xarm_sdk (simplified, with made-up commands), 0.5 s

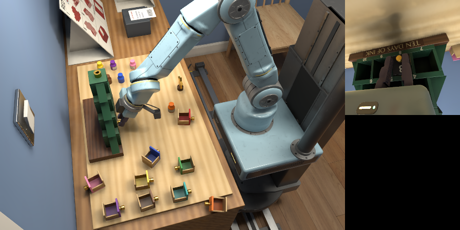R 563 1 866, 46 -2 -89, 3 100 0, 21. Camera 552 618 1678, -16 -59 -79, -97 25 0
arm.set_servo_cartesian([562.8, 1.2, 866.3, -180.0, 27.7, 178.0])
arm.set_gripper_position(250)

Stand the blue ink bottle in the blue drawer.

arm.set_servo_cartesian([547.6, 1.5, 868.2, -180.1, 27.5, 178.0])
